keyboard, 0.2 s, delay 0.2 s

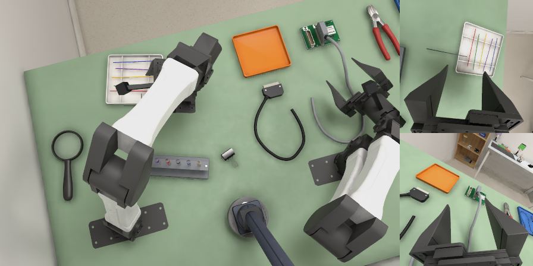R 351 815 330, -41 39 83, 66 -50 56, 75. L -130 831 292, -39 91 16, -2 -19 98, 75. Camera 934, 0 98 21, 100 0 0

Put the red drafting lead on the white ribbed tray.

L> a1 s1
